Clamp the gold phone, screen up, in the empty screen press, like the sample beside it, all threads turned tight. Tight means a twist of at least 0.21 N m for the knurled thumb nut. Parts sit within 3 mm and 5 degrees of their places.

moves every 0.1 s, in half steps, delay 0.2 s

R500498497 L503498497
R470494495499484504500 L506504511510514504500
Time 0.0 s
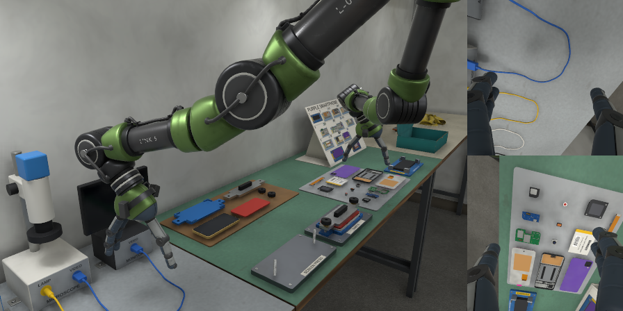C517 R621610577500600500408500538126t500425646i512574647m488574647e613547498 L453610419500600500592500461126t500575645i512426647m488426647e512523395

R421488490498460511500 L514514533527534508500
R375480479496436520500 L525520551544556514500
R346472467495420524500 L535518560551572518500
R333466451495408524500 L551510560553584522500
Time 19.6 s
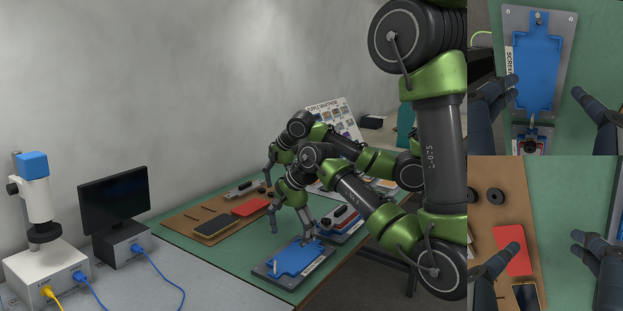C517 R537623543501600500576500436069t500456646i512542647m488542647e629595502 L536625469500600500423500563074t500546645i512455647m488454647e594593385

R408516507t500505500i500495500m500495500 L407502578502498501500
R433510504t500506500i500495500m500495500 L405506577
R464506502t500515498i500488499m500488499 L404506579501498503500
Rt500504500i500497500m500497500 L406506580
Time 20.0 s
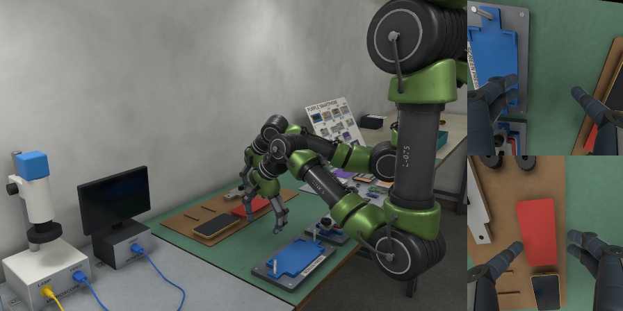C517 R518627545500600500577500436061t500460646i512539647m488539647e613589507 L519624482501600500422501563074t500546645i512455647m488455647e583597404

R498500499500498500500t500497500i500502500m500502500 L406504580
L407504578
L407504576
L414506570502498501500
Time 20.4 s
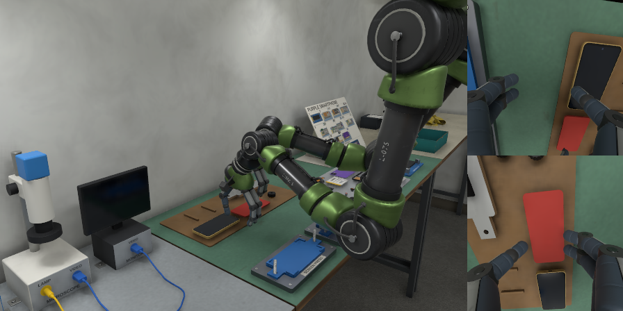C517 R514628545500600500577500436052t500465645i512535646m488535646e609587507 L503625496500600500422501562074t500546645i512455647m488455647e571597420

L430504558
L450502542
L473498523
hold
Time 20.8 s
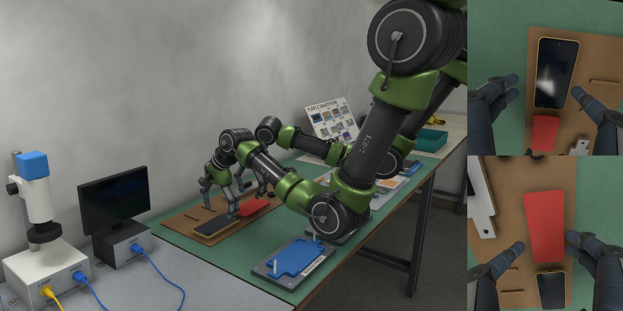C517 R514628545500600500577500437057t500462645i512537646m488537646e609587508 L488627508501600500421501562074t500546645i512455647m488455647e559593433

L499498502
hold
hold
hold
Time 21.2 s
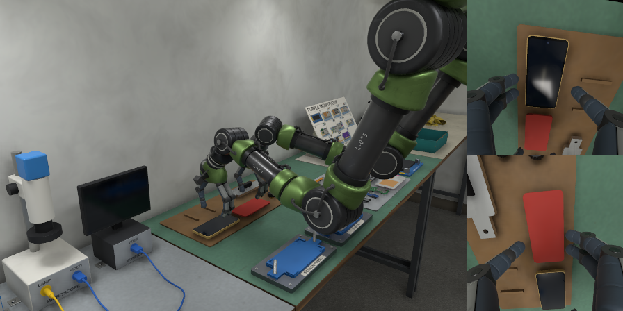C517 R514628545500600500577500437057t500462645i512537646m488537646e609587507 L486627510500600500421500562074t500546645i512455647m488455647e556591436

hold
hold
R503496499
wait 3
R503514497 L503508497t500496500i500504500m500504500
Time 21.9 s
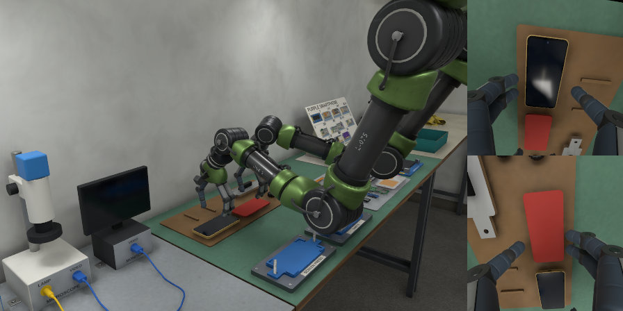C517 R514628545500600500577500437057t500462645i512537646m488537646e609587507 L486627510500600500421500562074t500546645i512455647m488455647e556591436

R504528495 L503520497t500495500i500505500m500505500
R504542495499502502500 L504528495t500495500i500505500m500505500
R503544497 L503532497t500498500i500501500m500501500
R503544497 L503532497497500501500t500493500i500505500m500505500
R503536499 L503532497t500497500i500502500m500502500
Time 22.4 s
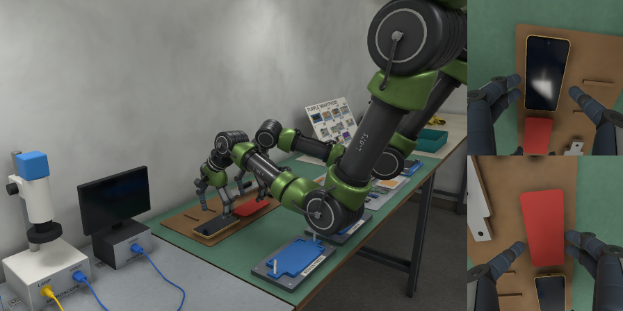C517 R515632544500600500577500436057t500462645i512537646m488537646e610588507 L486629509500600500421500562066t500542645i512459647m488459647e556592435

R503524499 L503532499t500492499i500507499m500507499
L503528499t500502500i500499500m500500499
L503518499i500499500m500499500
L503508499502500501500
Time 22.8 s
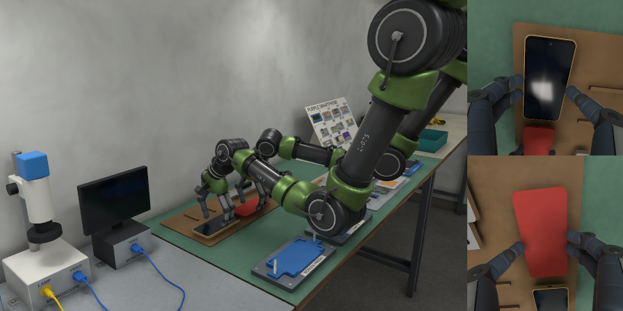C517 R515638544500600500577500436057t500462645i512537646m488537646e611588507 L486635509500600499421500562058t500537645i512462647m488462647e557592435

hold
hold
Rt500499501 Lt500501500
hold
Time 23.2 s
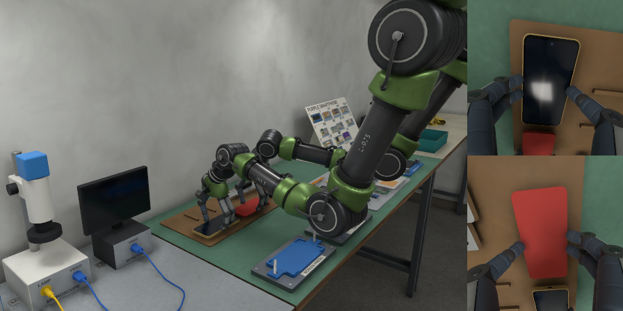C517 R515638544499600500577500436058t500462645i512537646m488537646e611588507 L486638509500600500421500562060t500539645i512462646m488461646e558592434

Rt500505500 Lt500495500i500505500m500505500
hold
Li500505500m500501500
Rt500505500 Lt500495500i500499500m500499500
Rt500505500 Lt500495500
Rt500505500 Lt500495500
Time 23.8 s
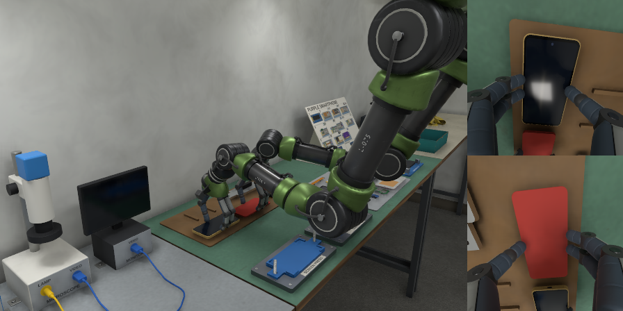C517 R515638544499600500577501436056t500465645i512537646m488537646e611588507 L486638509499600500421500562055t500536645i512465647m488463647e558592434

Rt500505500 Lt500495500
Rt500505500 Lt500498500i500502500m500502500
Rt500505500 Lt500494499i500506500m500506500
Rt500502499i500498500m500498500 Lt500490498i500510499m500510499
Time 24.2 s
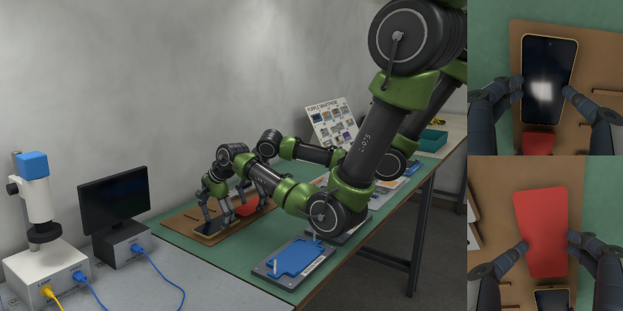C517 R515638544499600500577501436052t500468646i512537646m488537646e611588507 L486637509499600500421500562054t500533645i512462647m488461647e558592434

Rt500507499i500495500m500495500 Lt500489497i500510499m500510499
Rt500511497i500491499m500491499
Rt500513497i500490499m500491499
Rt500512497i500492499m500492499 L501500498
L501494498
L503482499
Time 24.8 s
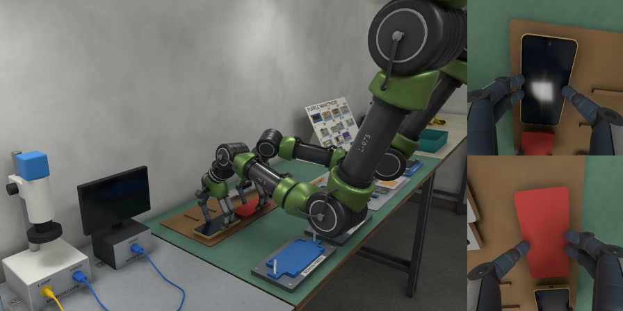C517 R515638544499600500577500436048t500470645i512535646m488535646e611588507 L486637509500600500421500562052t500532645i512463647m488463647e557592434

L505462498
R503502497 L512440492
R503494497 L529432477
R503484497 L555442456
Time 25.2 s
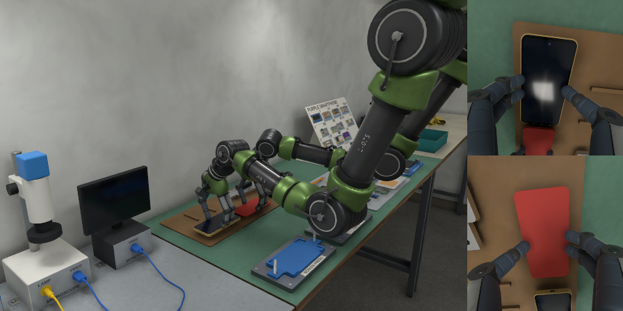C517 R515638544500600500577500436048t500470645i512535646m488535646e611588507 L487634509500600500421500562052t500532645i512463647m488463647e557592434

R504466495 L578458437
R506446490 L595476425
R516436472 L601484421
R529440447 L604490418
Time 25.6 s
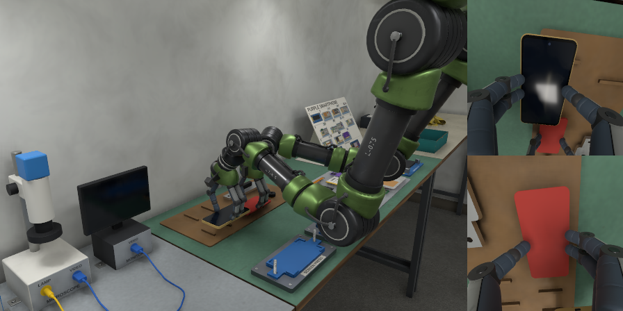C517 R515635544500600500577500436048t500470645i512536646m488536646e611588507 L496625501499600500421500562052t500532645i512463647m488463647e563594429

R541454422 L601492419
R549470404 L601492419
R555482395 L601492419498500499500
R556488391 L601492419
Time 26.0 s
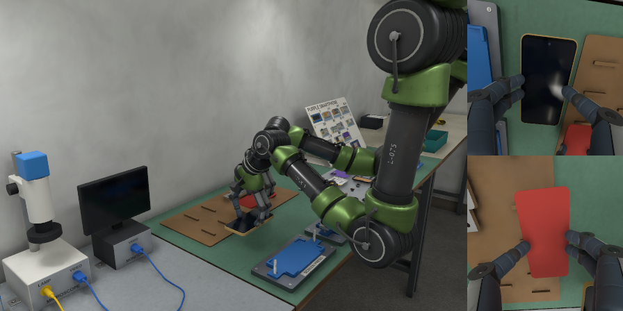C517 R520626534499600500577501436048t500470645i512536646m488536647e615590504 L513623487499600500421499562052t500532645i512463647m488463647e576597414

R555490395 L597502424
R553490399 L588516431
R547492414 L568532446
R538494431 L543542466
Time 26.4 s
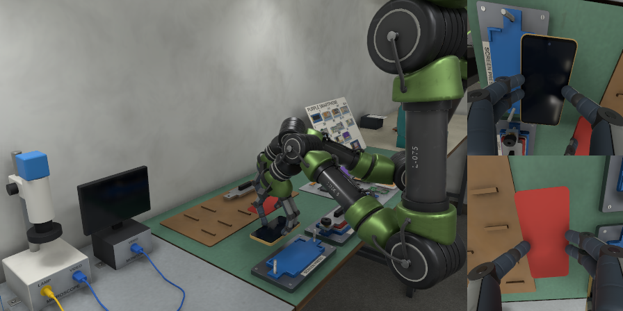C517 R529624516499600500577501436048t500470645i512536646m488536647e624594497 L530623474499600500421500562052t500532645i512463647m488463647e587596397

R523496455 L520538484
R514498478
L503508499
hold
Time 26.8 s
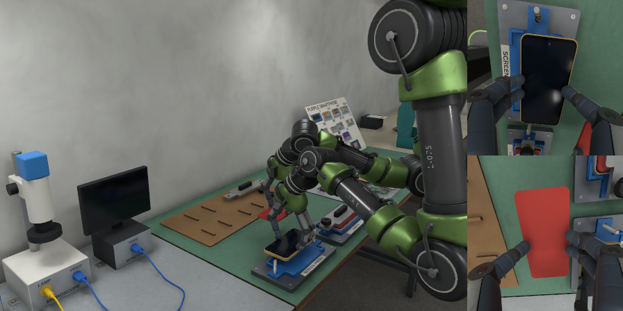C517 R535623505499600500577501436048t500470645i512536646m488536647e630595494 L537630468499600499421500562052t500532645i512463647m488463647e593593385

hold
hold
L509502495
L515508489
L521512485502502501500
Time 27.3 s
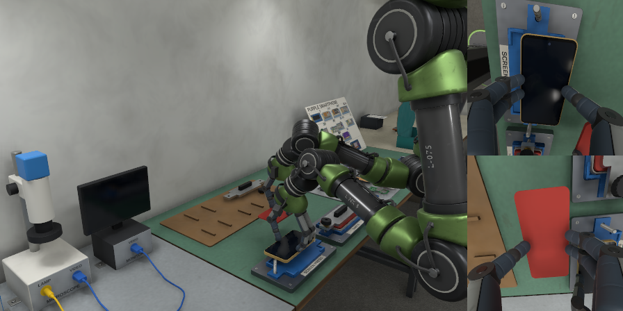C517 R535623504499600500577500436048t500470645i512536646m488536647e631595494 L537630468500600499421500562052t500532645i512463647m488463647e593592384

L522512483
L518510488
L511508494
L504508500
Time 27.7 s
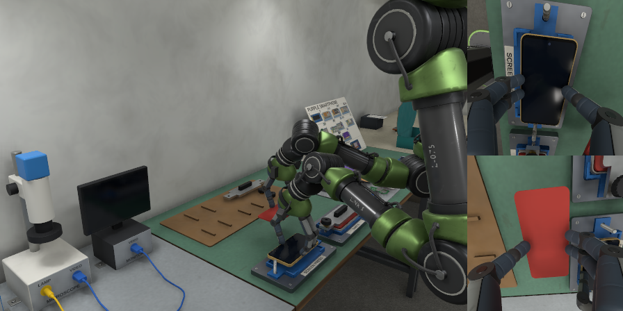C517 R535623504499600500577500436048t500470645i512536646m488536647e631595494 L540632466499600500422500562052t500532645i512463647m488463647e595591380

L503508499
L503508499
L503506499
L503506499
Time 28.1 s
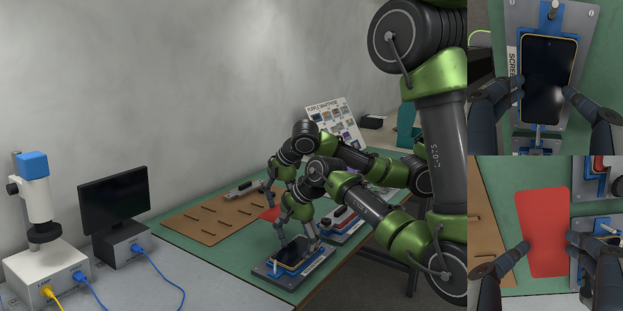C517 R535623504499600500577500436048t500470645i512536646m488536647e631595494 L541634465499600500422499563052t500532645i512463647m488463647e595590379

L503504499
L502502501
L502502501
hold
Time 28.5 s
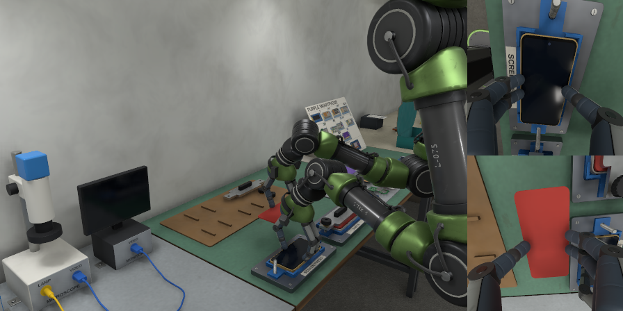C517 R535623504499600500577500436048t500470645i512536646m488536647e631595494 L541635465499600500422500563052t500532645i512463647m488463647e595590379

hold
Lt500491498i500509499m500509499
L503500499t500497499i500504499m500504499
L503498499t500505501i500499500m500500499
L503494499t500508501i500498500m500498500
L500478500t500508500i500497500
L497458497500498500500t500505500
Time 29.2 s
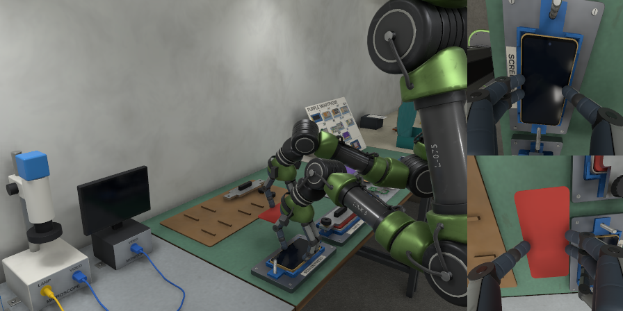C517 R535623504499600500577500436048t500470645i512536646m488536647e631595494 L541635465500600500422500563052t500533645i512464646m488463646e595590379

L485434485500492500500
R502498496 L467422471500484500500
R504498480 L443430450500472500500
R509498458 L422448433500464500500
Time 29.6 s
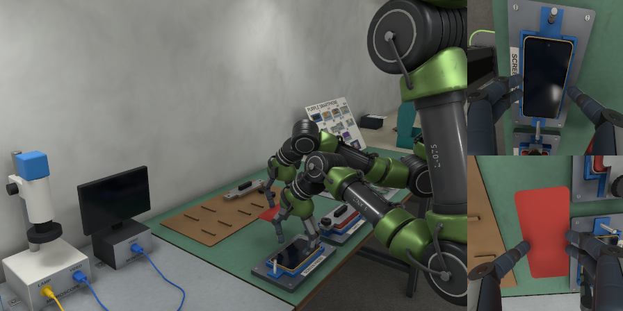C517 R535623504499600500577500436048t500470645i512536646m488536647e631595494 L540629464500600500421500561062t500540645i512461647m488461647e596591380

R516498426 L408464420500458500500
R520498400 L401472415499454502500
R522498379 L400476413499452502500
R524502371 L400478413497452501500
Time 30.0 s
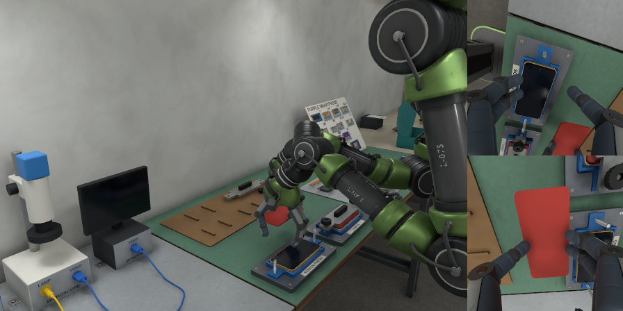C517 R536623500499600500577500436048t500470645i512536646m488536647e631596493 L530620456500600501412500548062t500541645i512461647m488461647e601592388

R523510373 L403478416497454501500
R520522385 L410480421497458501500
R517534418 L425484436499466502500
R511540453 L447488452499474502500
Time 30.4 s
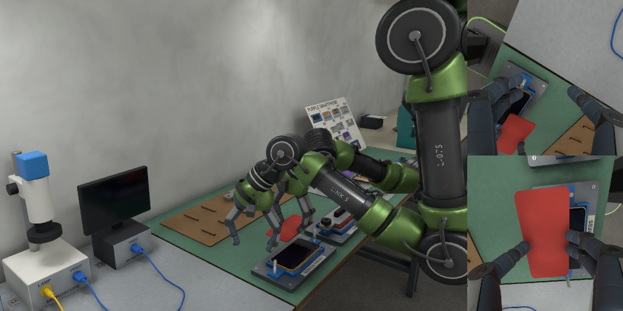C517 R540623477499600500577501436048t500470645i512536646m488536647e632596489 L511615440500600501402500519062t500541645i512461647m488461647e598595401

R506532481 L470492472
L488494488
hold
hold
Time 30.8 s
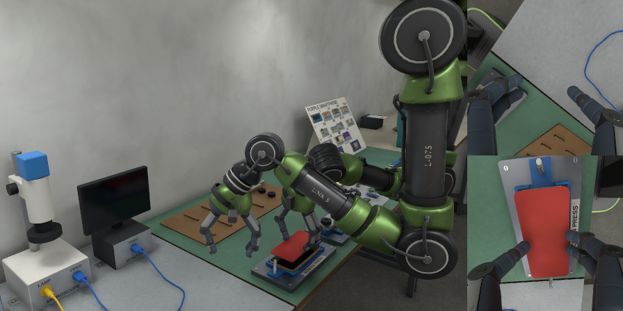C517 R541629466499600500577500436048t500470645i512536646m488536647e633596487 L500613430500600501400500502062t500541645i512461647m488461647e591597407

hold
hold
hold
L504498502
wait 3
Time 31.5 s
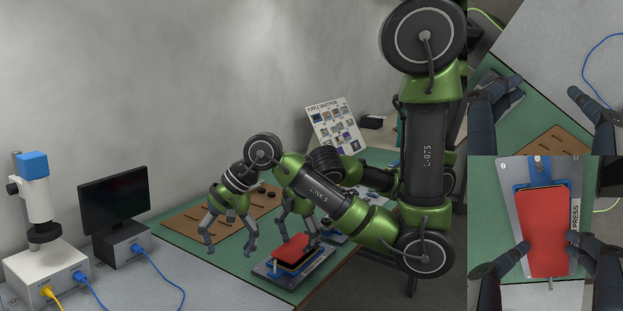C517 R541630466499600500577500436048t500470645i512536646m488536647e633596487 L499613430499600500400499501062t500541645i512461647m488461647e590597407

R504504500
R504510500499502502500
R504512500
R504510502
R502508501
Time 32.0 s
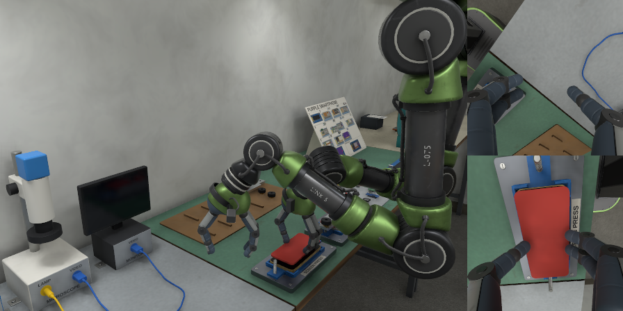C517 R542631466499600500577500436048t500470645i512536646m488536647e633596487 L499613430499600500400499501062t500541645i512461647m488461647e590597407

R502508501
R503508499
R504508500
hold
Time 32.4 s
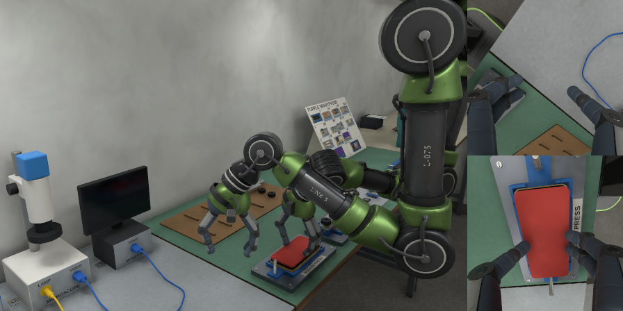C517 R542633466499600499576501435048t500470645i512536646m488536647e634596487 L499613430499600500400499501062t500541645i512461647m488461647e590597407

hold
R502500501
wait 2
R502498501t500510498i500492499m500492499 L491494479503462508500
Rt500502499i500496499m500496499 L481488457507426514500
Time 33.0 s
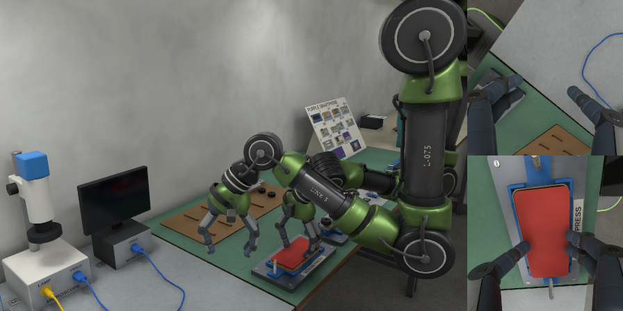C517 R542634466499600499576500435048t500470645i512536646m488536647e634596488 L499613430499600500400499501062t500541645i512461647m488461647e590597407

R503496499t500494500i500499500m500499500 L474484443512398522500
R503490499t500492500i500501500m500501500 L471480445519390527500
R502476501t500491500 L471480451527384533500
R500460504t500495500 L471478460537382537500
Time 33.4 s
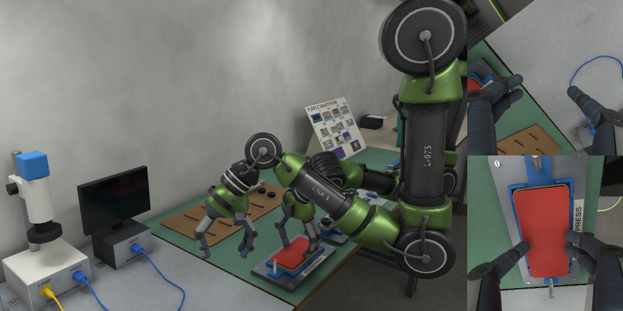C517 R542634466499600499576500435049t500470645i512535646m488536646e634596488 L497612426495600502403495476062t500541645i512461647m488461647e591597407

R495444526t500498500 L471480471547382539500
R489436552 L472480484557384541500
R480452583 L474484500566386539500
R473474606 L476486516576388536500
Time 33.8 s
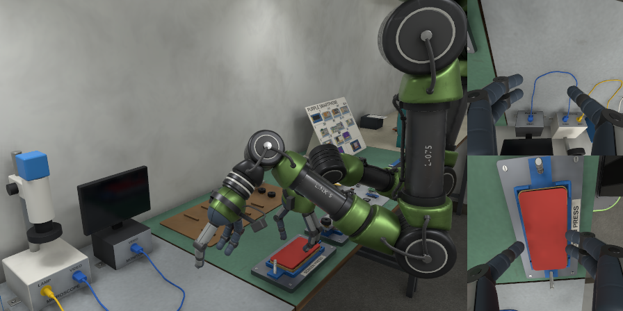C517 R541628468499600499576501435058t500462645i512536646m488536646e633596487 L490609418468594509450492414062t500541646i512461647m488461647e591597407

R471492620501500498500 L479490530586392532500
R470500624 L482492542593398526500
R469502626 L488492554599404518500
R469502626500500500500 L493494562602408506500
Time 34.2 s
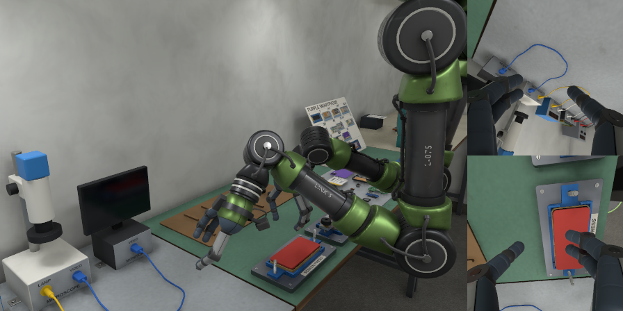C517 R537622484499600499576500435058t500462645i512536646m488536646e630595490 L485606420440578516512529405062t500541646i512461647m488461647e591597407

R471502627 L504496569604412496500
R469502626500500500500 L511496572604416485500
R469504626 L521498574601418475500
R469502626500502500500 L529498571599418466500
